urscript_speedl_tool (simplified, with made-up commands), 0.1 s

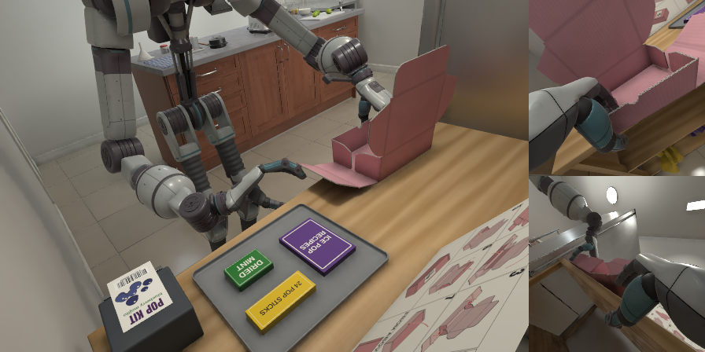R 7 496 686, 92 36 -12, 38 -88 27, 70, tips 22 17 154, 29 105 156, 6 110 155. L 282 463 874, 5 100 -8, -57 9 81, 56, tips 22 -20 153, 30 -96 155, 6 -96 155. Base. Camera 1363, -7 54 84, 99 14 0

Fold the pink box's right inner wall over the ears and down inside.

right: speedl(in_tool([-0.025, 0.113, -0.009, 0.20, 0.16, -0.18]), a=5)
right: rq_move(118)
right: set_thumb([-0.007, -0.098, -0.008])
right: set_index([0.003, 0.046, -0.009])
right: set_middle([0.000, 0.015, 0.000])
left: speedl(in_tool([0.000, 0.000, 0.000, 0.00, 0.00, 0.00]), a=5)
left: rq_move(136)
left: set_thumb([0.000, 0.000, 0.000])
left: set_index([0.000, 0.000, 0.000])
left: set_middle([0.000, 0.000, 0.000])
set_base([0.000, 0.000, 0.00])
